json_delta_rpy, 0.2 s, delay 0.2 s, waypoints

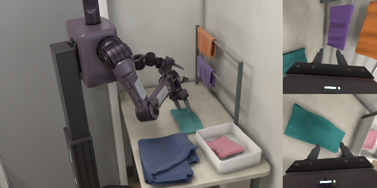R 489 -73 111, 25 -23 -94, 28 -91 30, 66. L 589 143 232, 83 -17 -53, 52 -11 85, 43. Base. Camera -343 -1450 1081, 34 81 -47, 91 -42 -7

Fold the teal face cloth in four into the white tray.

{"right": {"position": {"x": 16.8, "y": 11.9, "z": -9.9}, "rotation": {"roll": 6.5, "pitch": 4.6, "yaw": -12.6}}, "left": {"position": {"x": 19.3, "y": 12.1, "z": 26.5}, "rotation": {"roll": 0.0, "pitch": -0.2, "yaw": 0.1}}, "base": {"forward": 0.5, "left": 0.7, "turn_left": 0.0}}
